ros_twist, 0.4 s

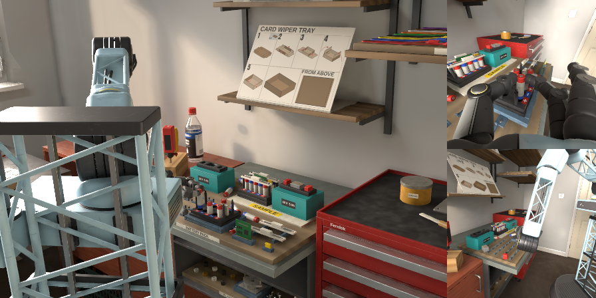R 622 -45 981, -20 -98 -10, -98 20 -1, 12, tips 0 -20 175, 30 98 175, 0 15 178, -30 100 175. Base. Camera -934 -416 1633, 94 16 -31, 16 -99 -4

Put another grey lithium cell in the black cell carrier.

twist: {linear: {x: 0.005, y: -0.003, z: -0.013}, angular: {x: 0.04, y: -0.01, z: -0.01}}
gripper: {position: 0.000}
thumb: {thumb_x: 0.000, thumb_y: 0.000, thumb_z: 0.000}
index: {index_x: 0.000, index_y: 0.000, index_z: 0.000}
middle: {middle_x: 0.000, middle_y: 0.000, middle_z: 0.000}
ring: {ring_x: 0.000, ring_y: 0.000, ring_z: 0.000}
cmd_vel: {linear: {x: 0.000, y: 0.000}, angular: {z: 0.000}}
